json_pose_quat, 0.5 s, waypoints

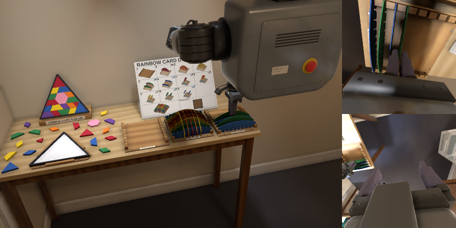R 465 -437 411, 0 0 -100, 0 -100 0, 94. L 374 -47 65, 0 0 -100, 100 -1 0, 10. Base. Camera -777 505 840, 83 -18 -53, -23 -97 -4
{"right": {"position": [0.465, -0.437, 0.411], "rotation": [0.000, -1.000, 0.000, 0.000], "gripper": 0.094}, "left": {"position": [0.374, -0.047, 0.065], "rotation": [0.001, -0.712, -0.702, 0.001], "gripper": 0.010}, "base": [0.000, 0.000, 0.000]}

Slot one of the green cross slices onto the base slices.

{"left": {"gripper": 0.000}}
